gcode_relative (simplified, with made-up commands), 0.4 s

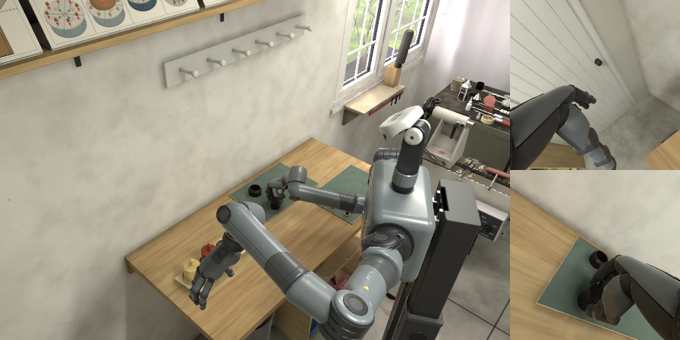R 473 -381 928, 1 0 -100, 77 -64 1, 33, tips 11 22 123, 26 70 124, 6 73 124, -14 43 57. L 505 341 1230, 0 -1 -100, -56 -83 1, 96, tips 17 13 122, 29 -106 123, 6 -107 125, -18 -107 121. Camera 237 1042 2169, 18 -78 -60, -97 -24 2

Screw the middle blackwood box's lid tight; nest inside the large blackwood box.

T1 G91 G1 X3.1 Y-0.9 Z10.0 A-0.4 B-1.0 C1.1 S18.6
T2 G91 G1 X0.4 Y-0.7 Z0.0
